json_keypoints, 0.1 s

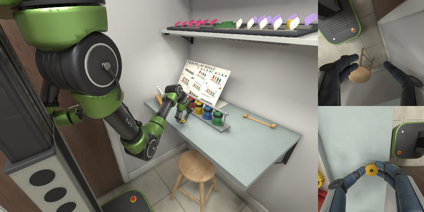R 557 21 902, 0 0 -100, -100 -7 0, 20, tips 0 -19 145, 12 17 147, -12 19 147. L 272 271 859, 10 3 -99, 46 89 7, 56, tips 0 37 145, 12 -36 147, -12 -37 147. Base. Camera 51 -568 1484, 43 74 -52, 84 -54 -8
{"right": {"points": [557.8, 21.5, 1022.3, 577.4, 22.7, 902.3, 537.5, 20.0, 902.4], "thumb": [0.0, -19.2, 144.9], "index": [11.5, 17.0, 146.5], "middle": [-11.5, 18.7, 146.7]}, "left": {"points": [260.0, 267.1, 978.9, 289.0, 304.4, 862.1, 254.2, 236.6, 856.8], "thumb": [0.0, 37.2, 145.0], "index": [11.5, -36.1, 146.6], "middle": [-11.5, -36.6, 146.6]}, "base": [0.0, 0.0, 0.000]}

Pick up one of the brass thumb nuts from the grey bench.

{"right": {"points": [573.8, 0.0, 1051.8, 586.4, 4.2, 931.8, 561.0, 3.0, 931.8], "thumb": [0.0, -10.2, 142.4], "index": [11.5, 10.3, 144.5], "middle": [-11.5, 10.9, 144.0]}, "left": {"points": [259.7, 267.1, 978.9, 288.8, 304.5, 862.2, 253.9, 236.5, 856.9], "thumb": [0.0, 37.4, 145.1], "index": [11.5, -36.4, 146.6], "middle": [-11.5, -36.1, 146.6]}, "base": [-0.2, 0.0, 0.000]}
